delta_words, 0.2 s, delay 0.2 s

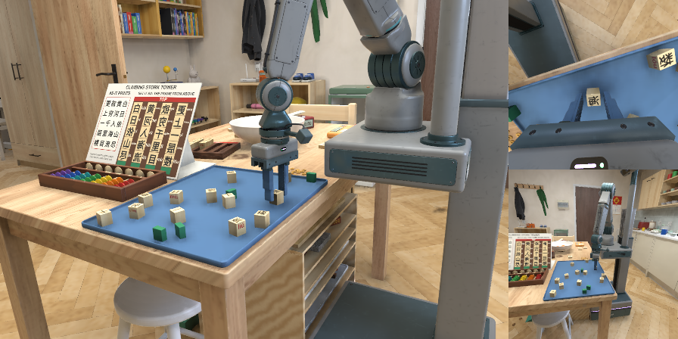R 36 304 837, -1 100 0, -69 -1 -73, 38. Base. Camera 334, -1 28 96, 100 5 0

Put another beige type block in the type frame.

R right 0 close 25 B500500500
